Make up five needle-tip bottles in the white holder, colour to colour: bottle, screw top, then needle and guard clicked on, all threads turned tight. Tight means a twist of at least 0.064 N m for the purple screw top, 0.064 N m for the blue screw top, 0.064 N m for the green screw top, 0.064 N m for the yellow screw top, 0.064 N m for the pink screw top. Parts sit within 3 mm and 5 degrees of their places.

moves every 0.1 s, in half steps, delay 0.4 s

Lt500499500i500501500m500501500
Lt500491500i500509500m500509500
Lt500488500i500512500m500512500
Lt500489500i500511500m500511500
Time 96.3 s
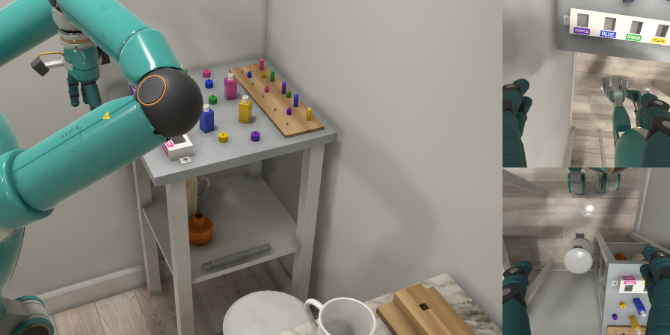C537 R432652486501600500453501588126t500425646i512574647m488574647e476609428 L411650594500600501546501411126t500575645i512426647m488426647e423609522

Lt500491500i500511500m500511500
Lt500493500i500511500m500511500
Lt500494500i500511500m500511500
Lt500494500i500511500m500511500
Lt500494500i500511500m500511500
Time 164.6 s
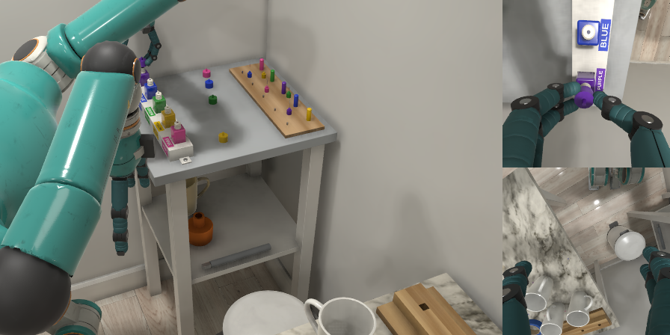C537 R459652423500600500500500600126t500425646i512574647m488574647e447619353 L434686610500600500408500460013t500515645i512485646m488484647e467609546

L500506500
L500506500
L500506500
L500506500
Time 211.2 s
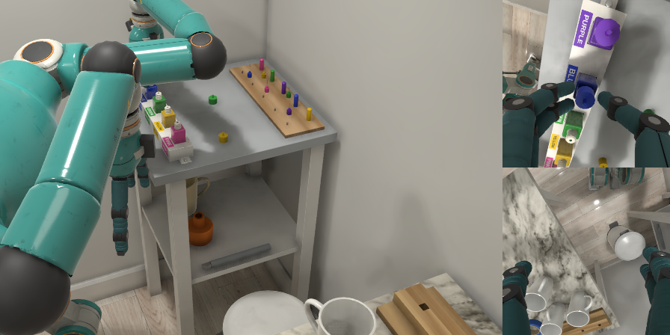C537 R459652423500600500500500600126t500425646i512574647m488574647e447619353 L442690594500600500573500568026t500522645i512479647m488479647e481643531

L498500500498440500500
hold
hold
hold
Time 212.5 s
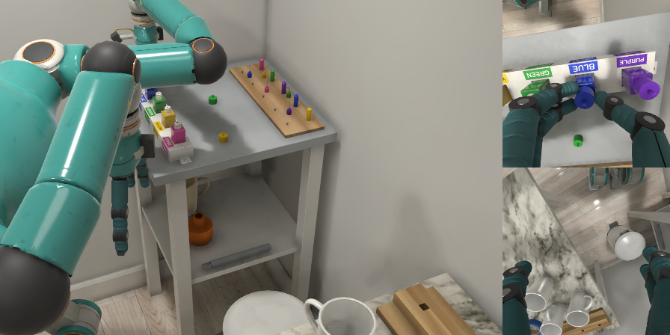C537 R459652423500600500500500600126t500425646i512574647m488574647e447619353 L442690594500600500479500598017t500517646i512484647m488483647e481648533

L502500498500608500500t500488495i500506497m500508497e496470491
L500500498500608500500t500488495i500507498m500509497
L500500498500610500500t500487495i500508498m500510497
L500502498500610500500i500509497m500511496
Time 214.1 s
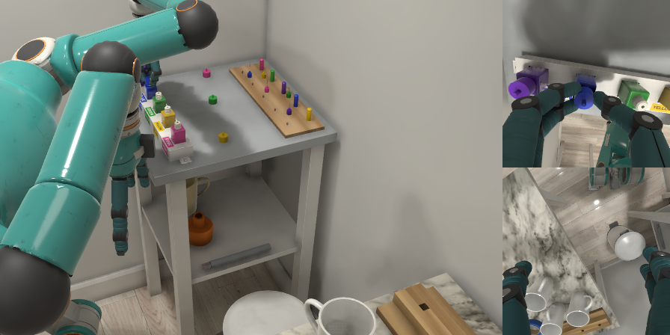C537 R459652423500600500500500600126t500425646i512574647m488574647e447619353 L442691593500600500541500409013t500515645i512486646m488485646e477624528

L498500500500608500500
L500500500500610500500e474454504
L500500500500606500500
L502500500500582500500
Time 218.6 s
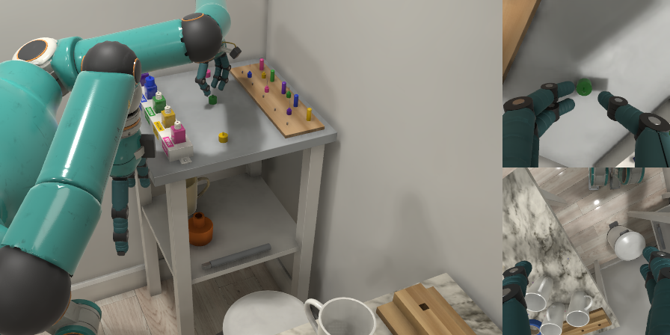C537 R459652423500600500500500600126t500425646i512574647m488574647e447619353 L481700600499600500446499416027t500523646i512478647m488479647e479632526

L498516500
L498524502
L500528502e502508502
L500522500
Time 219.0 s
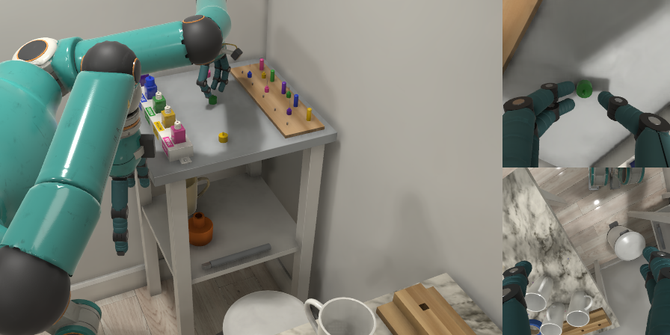C537 R459652423500600500500500600126t500425646i512574647m488574647e447619353 L481701600500600500448500414027t500523646i512478647m488479647e479632526

L500512500
hold
L500502500
hold
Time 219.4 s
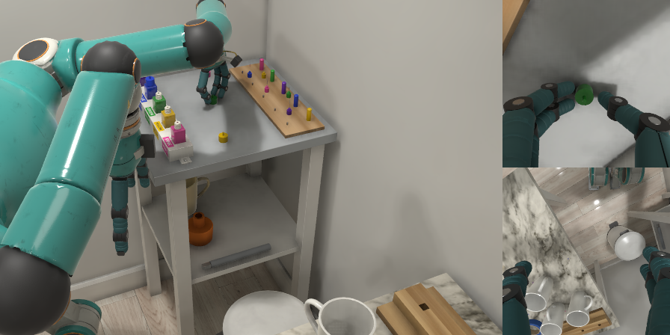C537 R459652423500600500500500600126t500425646i512574647m488574647e447619353 L481706600499600500448499414027t500523646i512478647m488479647e480635526

hold
Lt500496500i500504500m500504500
Lt500495500i500505500m500505500
Lt500495500i500505500m500505500
Lt500495500i500505500m500505500
Lt500495500i500505500m500505500
Lt500499500i500505500m500501500
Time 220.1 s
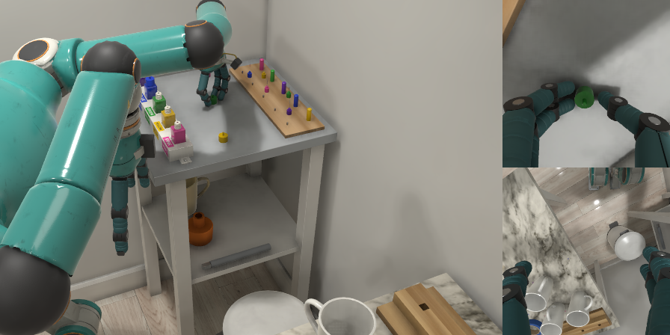C537 R459652423500600500500500600126t500425646i512574647m488574647e447619353 L481708600500600500448500414026t500522646i512479647m488479647e480635527

Lt500498499i500501499m500502499
Lt500495497i500503498m500504498
Lt500491497i500504498m500506498
Lt500491497i500505498m500506498
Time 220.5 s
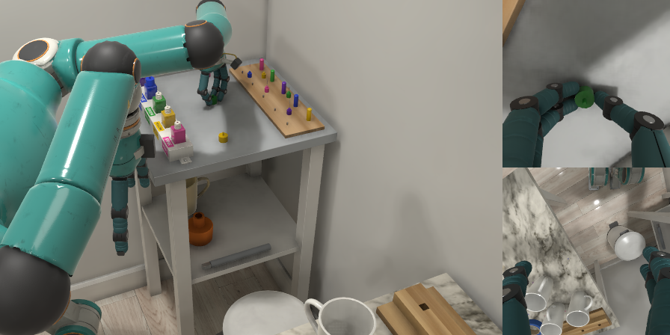C537 R459652423500600500500500600126t500425646i512574647m488574647e447619353 L481708600500600500448500414016t500517646i512484647m488484647e480635527

hold
Li500506498m500507497
hold
hold
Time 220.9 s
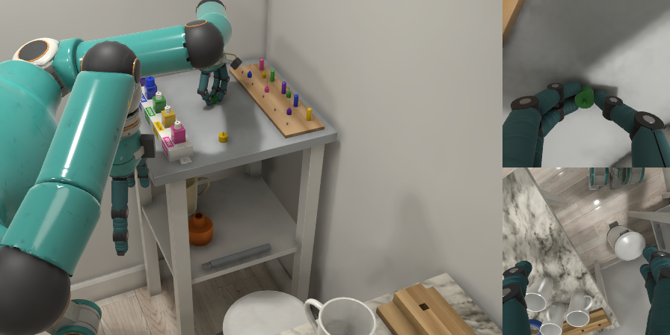C537 R459652423500600500500500600126t500425646i512574647m488574647e447619353 L481708600500600500448500414014t500516645i512485646m488484647e480635527

Lm500507498
Lt500492497
hold
L500498500m500508498
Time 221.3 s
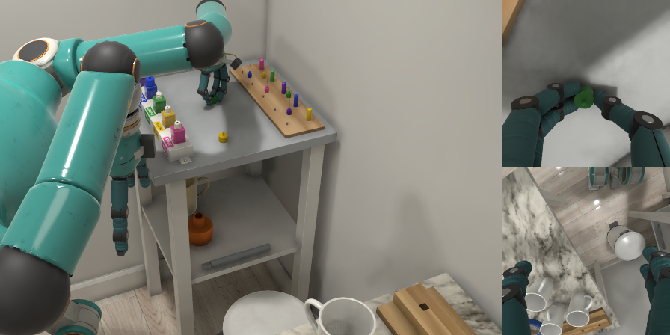C537 R459652423500600500500500600126t500425646i512574647m488574647e447619353 L481708600500600500448500414014t500516645i512485646m488484646e480635526

L500496500
L500486500
L497474497500498500500
L475464482500490500500
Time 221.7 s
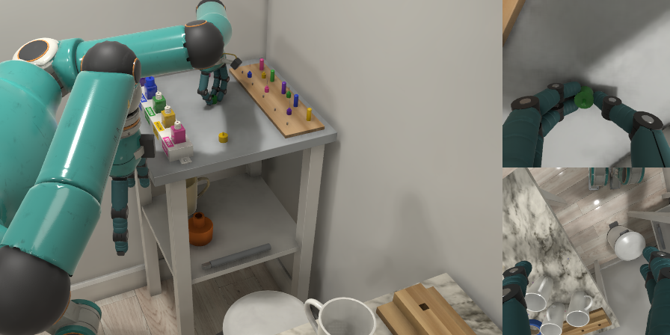C537 R459652423500600500500500600126t500425646i512574647m488574647e447619353 L481708600500600500448500414014t500516645i512485646m488484647e480635527

L451458464500480500500
L435454452500470500500
L428454449500464500500
L428454449500462502500e484468453
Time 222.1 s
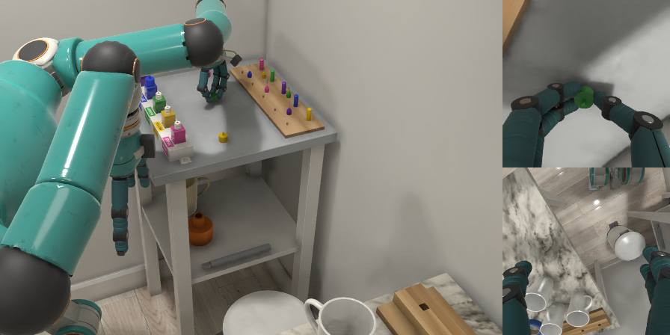C537 R459652423500600500500500600126t500425646i512574647m488574647e447619353 L481704600500600500449500414013t500516645i512485646m488485647e480634526

L430456447500462502500e482470453
L432460449500462502500e483476459
L438466455500464502500
L458484470500470502500
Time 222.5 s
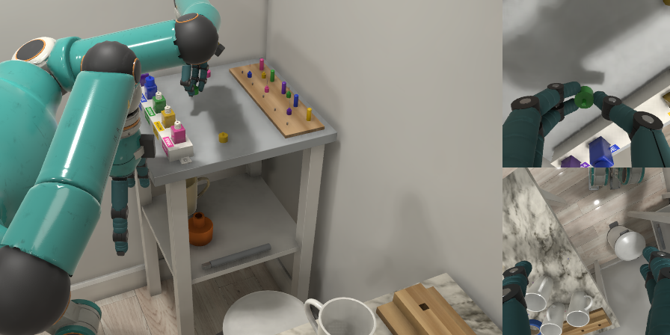C537 R459652423500600500500500600126t500425646i512574647m488574647e447619353 L467695590501600500468500405013t500516645i512485646m488485647e477627516

L477500484498476502500
L489504493498486502500
hold
hold
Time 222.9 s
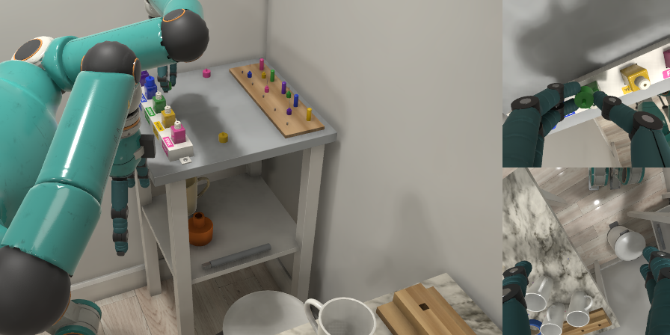C537 R459652423500600500500500600126t500425646i512574647m488574647e447619353 L453686579500600501496501400013t500516645i512485646m488485647e473622507

hold
L502502502
L500506502
L500508502
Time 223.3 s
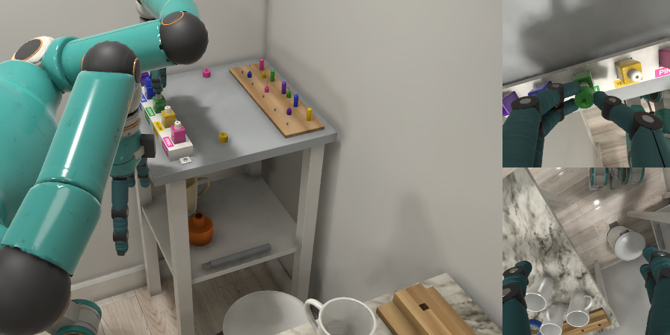C537 R459652423500600500500500600126t500425646i512574647m488574647e447619353 L449686577500600500508500400013t500516645i512485646m488485647e473622506

L500508500
L500508500
L500508500
L500506500
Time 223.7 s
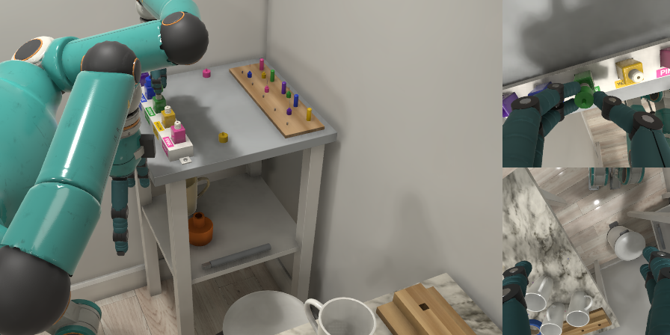C537 R459652423500600500500500600126t500425646i512574647m488574647e447619353 L449686577500600500508500400013t500516645i512485646m488485647e474623506

L500506500
L500506500
L500506500
L500506500
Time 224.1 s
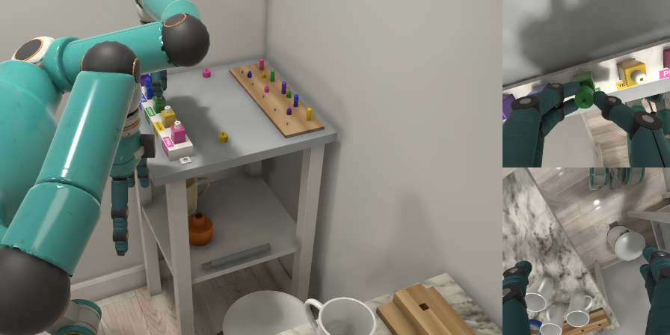C537 R459652423500600500500500600126t500425646i512574647m488574647e447619353 L449688577500600500508500400013t500516645i512485646m488485647e474624507

L500506500
L500500500
hold
hold
